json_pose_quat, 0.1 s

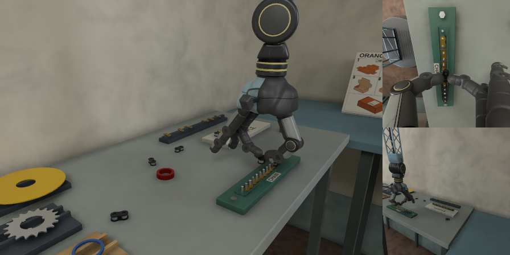R 484 7 916, 2 0 -100, 100 -1 2, 6, tips 0 -17 158, 30 109 170, 0 12 160, -30 99 175. Camera 221 524 1159, 65 -70 -30, -74 -68 0
{"arm": {"position": [0.484, 0.007, 0.916], "rotation": [0.005, 0.711, 0.703, 0.007], "gripper": 0.006, "thumb": [0.000, -0.017, 0.158], "index": [0.030, 0.109, 0.170], "middle": [0.000, 0.012, 0.160], "ring": [-0.030, 0.099, 0.175]}}

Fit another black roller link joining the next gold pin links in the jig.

{"arm": {"position": [0.484, -0.037, 0.916], "rotation": [0.002, 0.693, 0.721, 0.003], "gripper": 0.000, "thumb": [0.000, -0.013, 0.156], "middle": [0.000, 0.003, 0.156], "ring": [-0.030, 0.097, 0.176]}}
